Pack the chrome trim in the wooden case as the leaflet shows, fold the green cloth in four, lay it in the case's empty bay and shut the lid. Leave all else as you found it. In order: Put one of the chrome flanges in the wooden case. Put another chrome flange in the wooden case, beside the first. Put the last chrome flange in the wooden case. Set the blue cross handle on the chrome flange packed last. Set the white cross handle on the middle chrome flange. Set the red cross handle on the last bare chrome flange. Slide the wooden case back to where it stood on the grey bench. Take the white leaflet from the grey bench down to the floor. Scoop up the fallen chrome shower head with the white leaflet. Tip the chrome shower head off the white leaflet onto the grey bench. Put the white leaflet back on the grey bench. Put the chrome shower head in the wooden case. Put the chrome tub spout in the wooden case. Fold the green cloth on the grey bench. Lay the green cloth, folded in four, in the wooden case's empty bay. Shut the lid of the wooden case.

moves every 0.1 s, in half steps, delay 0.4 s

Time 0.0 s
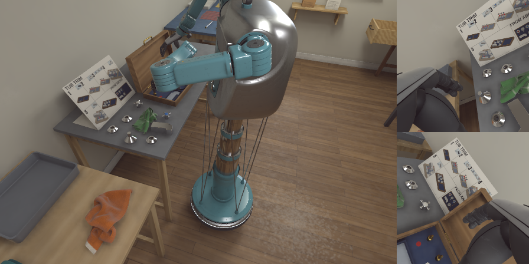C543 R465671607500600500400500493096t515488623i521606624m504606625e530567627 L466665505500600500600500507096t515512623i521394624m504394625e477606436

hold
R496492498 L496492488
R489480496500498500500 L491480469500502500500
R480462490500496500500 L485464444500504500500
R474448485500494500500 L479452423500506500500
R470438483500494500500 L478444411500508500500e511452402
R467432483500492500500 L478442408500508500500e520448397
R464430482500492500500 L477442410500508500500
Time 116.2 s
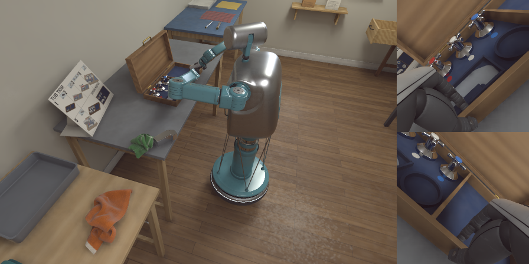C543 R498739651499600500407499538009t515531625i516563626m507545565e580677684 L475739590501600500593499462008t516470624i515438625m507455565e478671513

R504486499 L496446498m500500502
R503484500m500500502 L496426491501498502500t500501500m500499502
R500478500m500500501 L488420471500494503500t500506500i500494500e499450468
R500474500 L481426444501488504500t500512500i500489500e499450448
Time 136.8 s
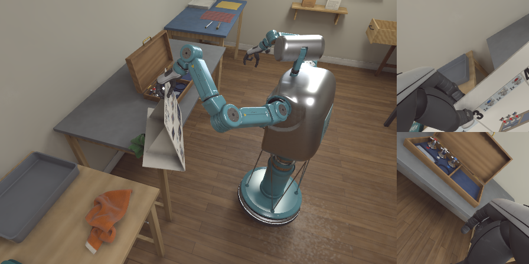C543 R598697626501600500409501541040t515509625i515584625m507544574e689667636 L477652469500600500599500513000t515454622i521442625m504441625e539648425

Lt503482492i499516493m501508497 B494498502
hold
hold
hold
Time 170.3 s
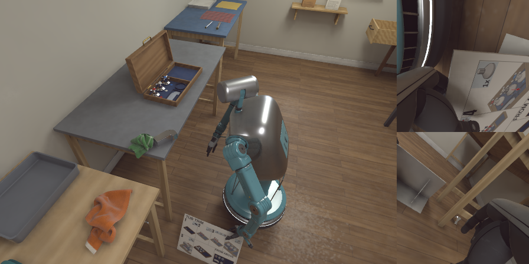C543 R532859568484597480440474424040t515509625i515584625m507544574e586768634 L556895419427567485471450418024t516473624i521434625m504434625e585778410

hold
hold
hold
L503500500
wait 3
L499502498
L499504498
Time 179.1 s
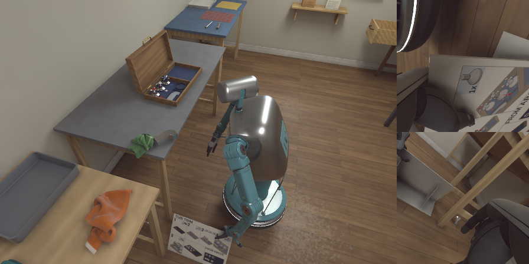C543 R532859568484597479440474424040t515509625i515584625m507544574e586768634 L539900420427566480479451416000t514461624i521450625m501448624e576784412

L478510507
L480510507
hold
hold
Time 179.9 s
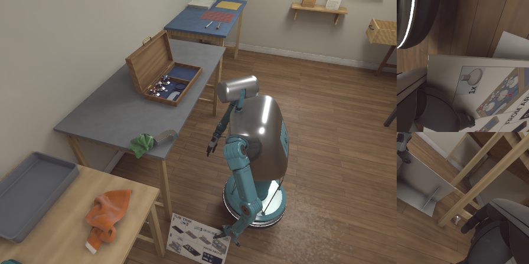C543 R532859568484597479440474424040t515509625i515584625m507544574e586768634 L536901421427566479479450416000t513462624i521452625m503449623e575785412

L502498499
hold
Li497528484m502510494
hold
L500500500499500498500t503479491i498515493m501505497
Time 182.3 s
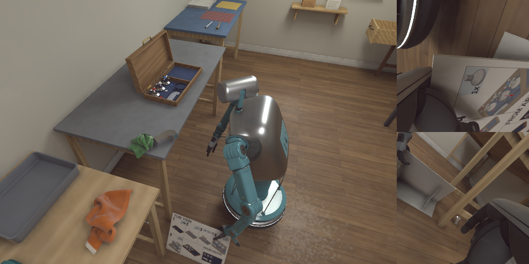C543 R532859568484597480440474424040t515509625i515584625m507544574e586768634 L535900422428566480479451416026t515474624i521433625m504433625e575784411

L403498534
L401500532499500498500
L403500534
L407500530
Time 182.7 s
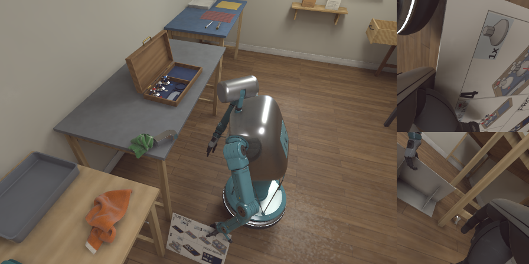C543 R532859568484597480440474424040t515509625i515584625m507544574e586768634 L520899428429567480478451416026t515474624i521433625m504433625e566786410

L430504520
L454506509
L475508504
L483506500
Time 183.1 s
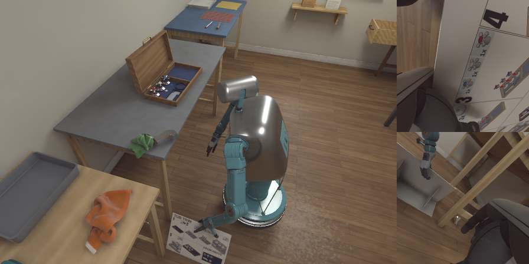C543 R532859568485597480440474424040t515509625i515584625m507544574e586768634 L500899435429567479478450416026t515474624i521433625m504433625e551788411

L491504502
hold
hold
Lt500499500i500503500m501503500
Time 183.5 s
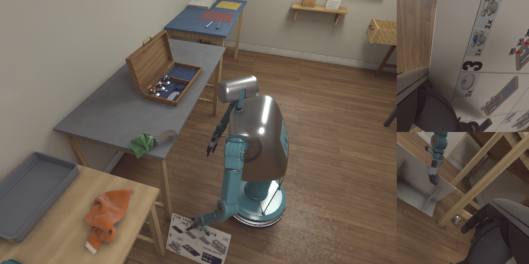C543 R532859568484597480440474424040t515509625i515584625m507544574e586768634 L491900437429567479478450416026t515474624i521433625m504433625e544790414

Lt500497500i500505500m501505500
Li500505500
Lt500497500i500505500m500505500
Lt500497500i500505500m500505500
Lt500497500i500505500m500505500
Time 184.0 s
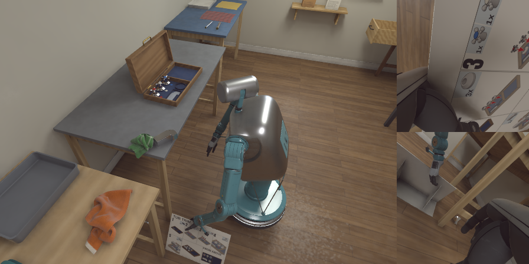C543 R532859568484597480440474424040t515509625i515584625m507544574e586768634 L490901437429567479478450416023t515473624i521435625m504435625e543790414

Lt500497501i500506500m500505500
Lt500497501i500506500m500505500
Lt500496500i500506500m500505500
Lt500494500i500505500m500505500
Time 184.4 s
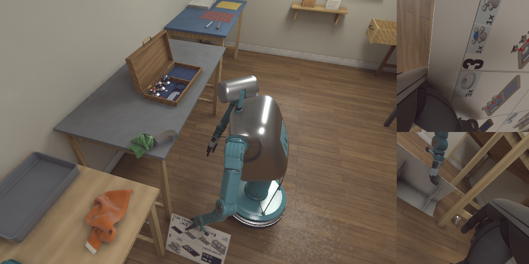C543 R532859568484597480440474424040t515509625i515584625m507544574e586768634 L490901437429567479478450416013t515470624i521441626m504441625e543790414

Lt500494500m500500499
Lt500494500
Lt500492497i500507497m500504498
Lt502477490i498517492m500510497
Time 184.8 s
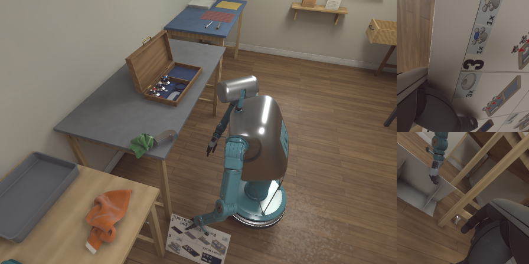C543 R532859568484597480440474424040t515509625i515584625m507544574e586768634 L490901437429567479478450416003t516465625i521448626m504447626e543790414

Lt505465480i497526486m501514494
Lt505461477i495527484m501514492
Lt505461477
Li496527485
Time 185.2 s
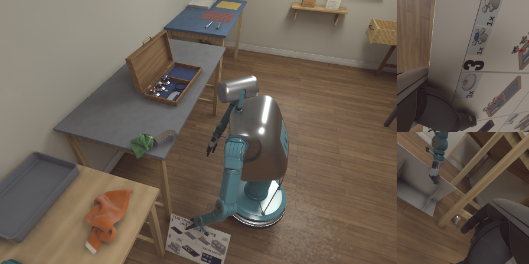C543 R532859568484597480440474424040t515509625i515584625m507544574e586768634 L490901437429567479478450416000t515462624i522450625m504448625e543790414

hold
Lt506462478
hold
L500500500500500500500
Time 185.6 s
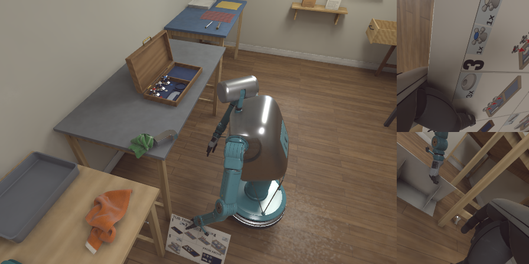C543 R532859568484597480440474424040t515509625i515584625m507544574e586768634 L490901437429567479478451416000t515461624i522451625m504449625e543790414

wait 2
R519500498 L500498500
R542500499 L500496500
R566500498 L500492500
R579500495 L500490500
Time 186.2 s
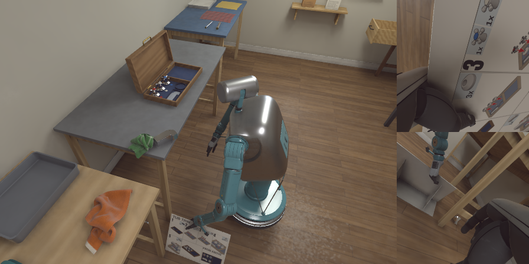C543 R532859568484597480440474424040t515509625i515584625m507544574e586768634 L490901437429568479477451416000t515461624i521451625m504449625e543790414

R586500495 L500490500
R586500495 L500490500
R572500496 L500490500
R553502497 L500492500
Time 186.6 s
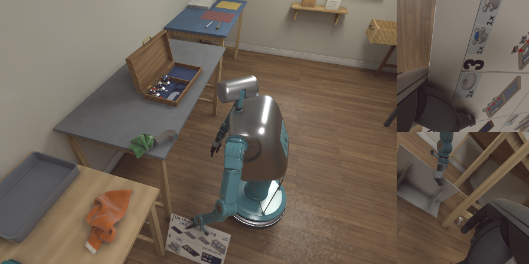C543 R544859567485597480440474424040t515509625i515584625m507544574e597767634 L490900437429568479477451416000t515461624i521451625m504449625e544789413

R529502498
R512500499
hold
hold
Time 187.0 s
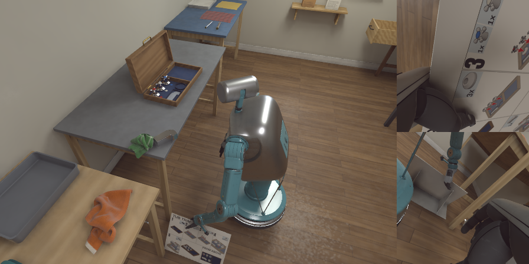C543 R559859566484597480440474424040t515509625i515584625m507544574e610766632 L490898437429568479478451416000t515461624i521451625m504449624e544788411

hold
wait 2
R500502500
hold
hold
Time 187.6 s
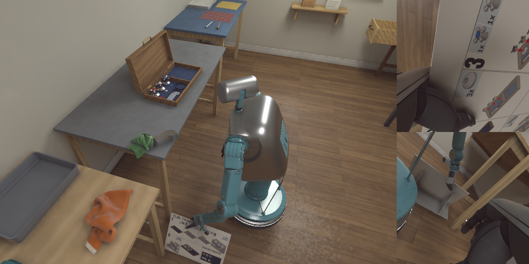C543 R561859566484597480440474424040t515509625i515584625m507544574e612765632 L490898437429568479478451416000t515461624i521451625m504449624e544788411

hold
Lt507462478i497528484m501514492
L503500500 B501500500
L506500498 B503500500
L509500498 B504501500
L512498499 B505501500
L513498498 B506501500
L516500498 B507501499
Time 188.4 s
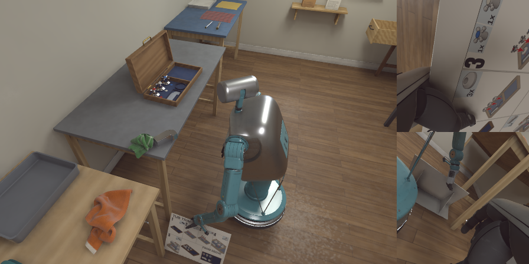C543 R560859566484597480440474424040t515509625i515584625m507544574e611765632 L490898437429568479478451416000t515461624i521451625m505449624e544788411

L518500497 B508502499
L520500497 B510502500
L523500498 B511502500
L525498496 B512502499
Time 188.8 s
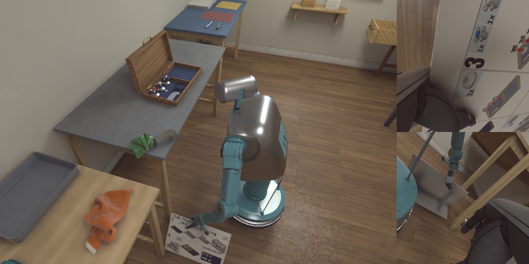C543 R558859567484597479440474424040t515509625i515584625m507544574e609765632 L490898437429568479477451416000t515462624i521451625m505449624e544788411

L526498495 B512502499
L528500494 B513502500
L531500494 B514502500
L534500495 B514503499
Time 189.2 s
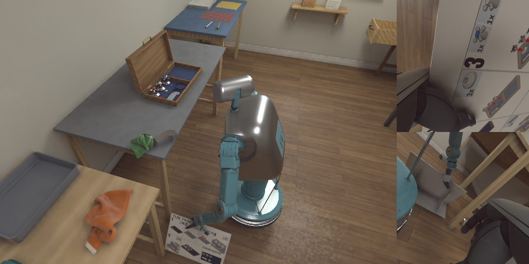C543 R553859567484597479440474424040t515509625i515584625m507544574e604765633 L490898437429568479477451416000t515462624i521451625m505449624e543787411

L532500496 B515503499
L534500495500498500500 B516503499
L534500492 B516503500
L535498493 B516503500
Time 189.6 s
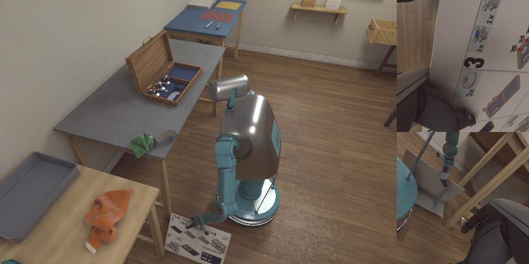C543 R548859568484597480440474424040t515509625i515584625m507544574e598765634 L490898437429568479477451416000t515462624i521451625m505449624e543787412

L536498495 B516502499
L534500495 B516502499
L535500493 B516503499
L535500493 B516503499
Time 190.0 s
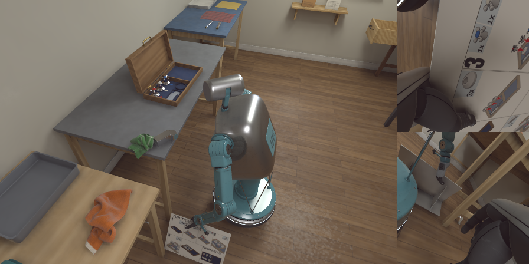C543 R541859569484597480440474424040t515509625i515584625m507544574e591765635 L490898436429568479478451416000t515462624i521451625m505449624e541786413

L534498495 B516503500
L534498495 B516503500
L534500495 B515503499
L532500496 B514502499
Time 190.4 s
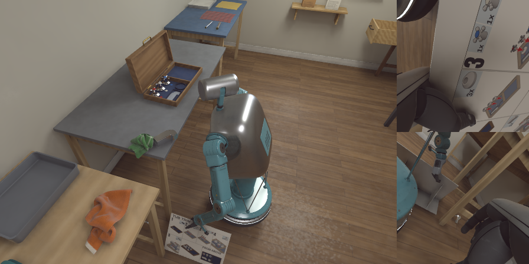C543 R534859571484597480440474424040t515509625i515584625m507544574e584765636 L490898437429568479477451416000t515462624i521451625m505449624e539785415

L531500494 B514502499
L528500494 B513502500
L526500495 B512502500
L526498495 B511502500
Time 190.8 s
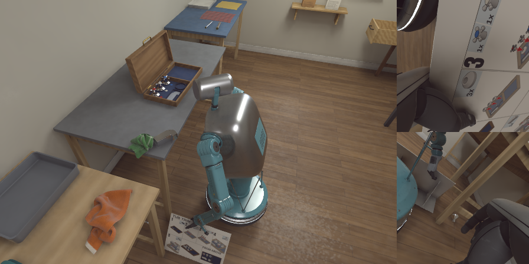C543 R527859572484597480440474425040t515509625i515584625m507544574e578765637 L490898437429568479477451416000t515462624i521451625m505449624e537784416

L523498498t508462477i497527484m500515491 B511502499
L520500497 B510502499
L518500497e506498501 B509502500
L515500496e504496499 B507501500
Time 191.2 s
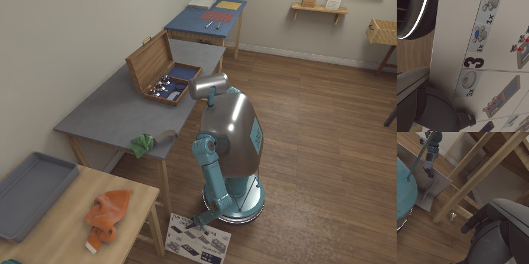C543 R521859573484597480440474425040t515509625i515584625m507544574e572765638 L490898437429568479477451416000t515462624i521451625m505449624e536783418

L515500496e506498501 B506501500
L512498499500498500500e508498501 B505501500
L509498498 B504501500
hold
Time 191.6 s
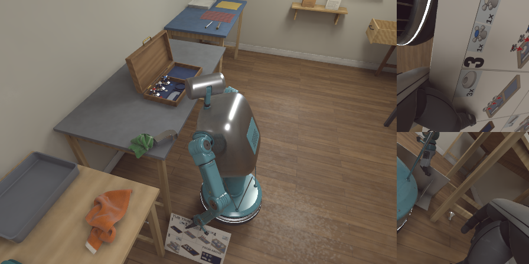C543 R517859573484597480439474425040t515509625i515584625m507544574e568765638 L490898437429568479477451416000t516462624i521451625m505450624e533783419

L504500499 B501500499
L503500500
hold
hold
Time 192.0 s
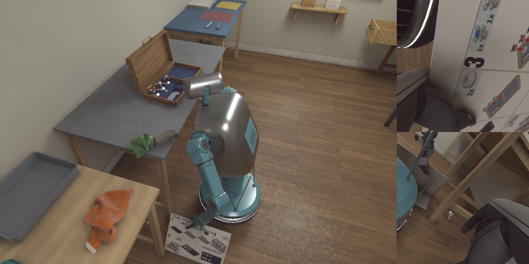C543 R515859574484597480439474425040t515509625i515584625m507544574e567765639 L490898437430568479478451416000t516462624i521451625m505450624e533782419

L498500501
L486500505
L473500511
L456498515
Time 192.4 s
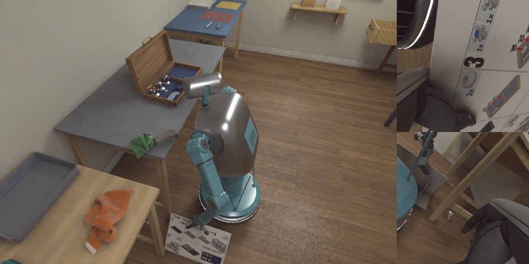C543 R515859574484597480439474425040t515509625i515584625m507544574e567765639 L490898437429568479478451416000t516462624i521451625m505450624e533782420

L446500518
L438500521499500498500
L438500521
L438500521
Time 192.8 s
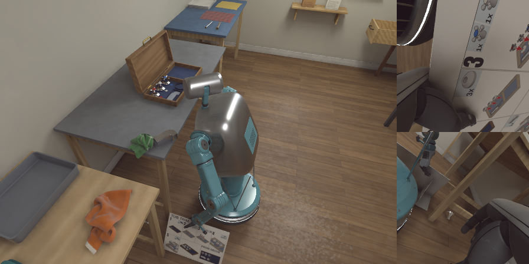C543 R515859574484597480439474425040t515509625i515584625m507544574e567765639 L485898439430568479478451416000t516462624i521451625m505450624e530783419

L438500521
L443502521
L450502517
L467504513
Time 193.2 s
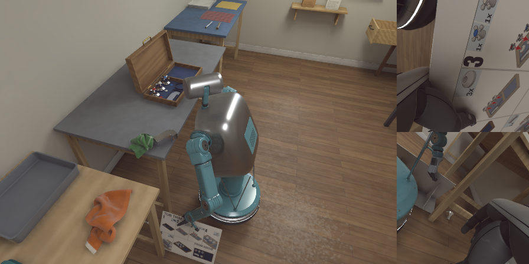C543 R515859574484597480439474425040t515509625i515584625m507544574e567765639 L472898443430568478477450416000t516462624i521451625m505450624e522786419

L482506506
L490508503t507462478i497526485
L491508504
L491508502
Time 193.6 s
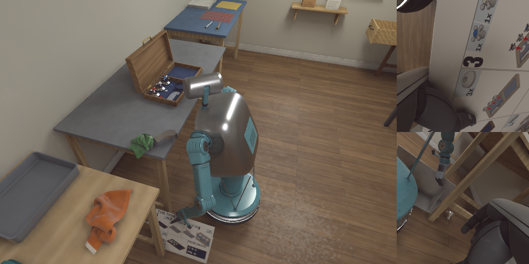C543 R515859574484597480439474425040t515509625i515584625m507544574e567765639 L462899447430568478477450416000t516462624i521451625m505450624e514788420

L494506502
hold
hold
hold
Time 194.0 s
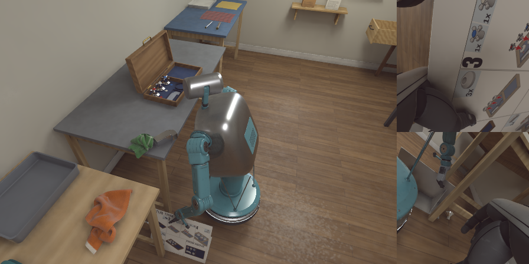C543 R515859574484597480439474425040t515509625i515584625m507544574e567765639 L460901447430568478477450416000t516462624i521451625m505450624e511790421

hold
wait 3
L495500504
L486500508
L474500515i497525486m500515490
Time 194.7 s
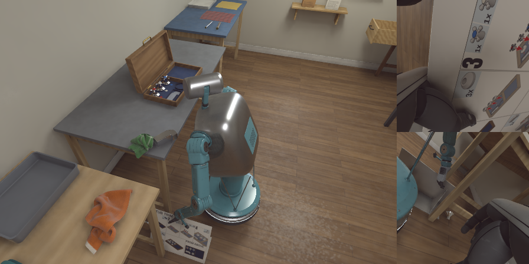C543 R515859574484597480439474425040t515509625i515584625m507544574e567765639 L459901447430568478477450416000t516462624i521451625m505450624e511790422

L465500517
L462500519
L463500518
L469500516
